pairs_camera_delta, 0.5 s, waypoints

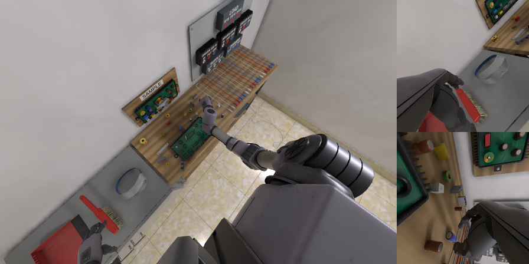R 75 -198 937, 48 -25 84, -70 -68 20, 17, tips 15 24 124, 22 69 125, 5 43 74, -11 40 66, -27 38 59. L -386 448 567, -9 37 92, 63 74 -24, 96, tips 15 12 123, 26 -105 124, 5 -106 125, -16 -106 122, -40 -102 103. Base. Camera 1666, 0 -36 -93

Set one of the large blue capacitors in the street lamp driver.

R: position x=+7 y=+3 z=+27 rotation rx=+0.0 ry=+0.4 rz=+1.1 grip=-7 thumb thumb_x=+0 thumb_y=+4 thumb_z=+0 index index_x=-1 index_y=-6 index_z=+0 middle middle_x=+0 middle_y=+0 middle_z=+0 ring ring_x=+0 ring_y=+0 ring_z=+0 little little_x=+0 little_y=+0 little_z=-1 | base forward=+0 left=+0 turn_left=+0.0
